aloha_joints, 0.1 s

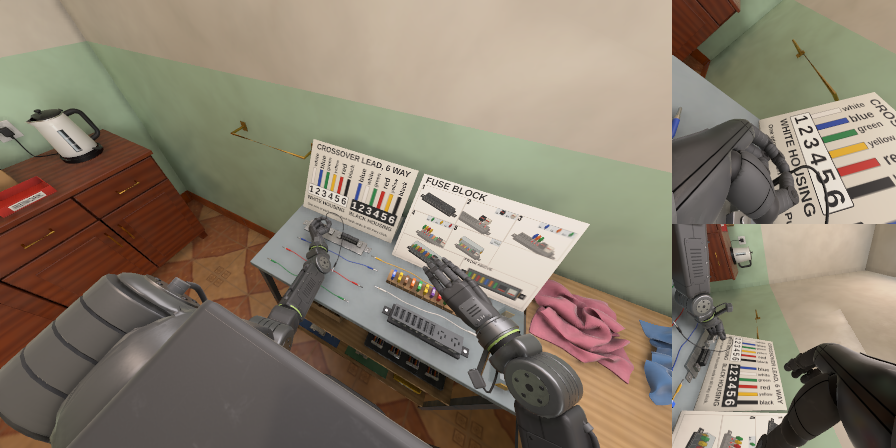R joints -10 25 -15 135 50 -41 -62, 418 -65 243, 73 27 -63, 11 86 50, 81, tips 13 -10 103, 18 89 104, 3 90 105, -11 90 102, -24 88 86. L joints 8 0 11 62 46 24 60, 588 333 71, 99 -14 9, -16 -96 23, 0, tips 15 -33 91, 16 -45 92, 6 -38 53, -9 -36 47, -19 -35 43. Torso joints 834. Base. Head 29 50. Camera 120 37 700, 56 31 -77, 48 -88 0
[0.136, -0.007, 0.199, 1.086, 0.798, 0.414, 1.039, 0.00, 0.015, -0.033, 0.091, 0.016, -0.045, 0.092, 0.006, -0.038, 0.053, -0.009, -0.036, 0.047, -0.019, -0.035, 0.043, -0.183, 0.438, -0.263, 2.364, 0.866, -0.722, -1.076, 1.00, 0.013, -0.010, 0.103, 0.018, 0.089, 0.104, 0.003, 0.090, 0.105, -0.011, 0.090, 0.102, -0.024, 0.088, 0.086, 0.834, 0.000, 0.000, 0.000, 0.504, 0.873]

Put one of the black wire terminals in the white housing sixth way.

[0.143, 0.001, 0.186, 1.059, 0.795, 0.433, 1.056, 0.00, 0.019, -0.055, 0.074, 0.021, -0.024, 0.074, 0.006, -0.038, 0.053, -0.009, -0.036, 0.047, -0.018, -0.035, 0.043, -0.184, 0.439, -0.263, 2.365, 0.866, -0.722, -1.077, 1.00, 0.013, -0.010, 0.103, 0.018, 0.089, 0.104, 0.003, 0.090, 0.105, -0.011, 0.090, 0.102, -0.024, 0.088, 0.086, 0.834, 0.000, 0.000, 0.000, 0.503, 0.873]
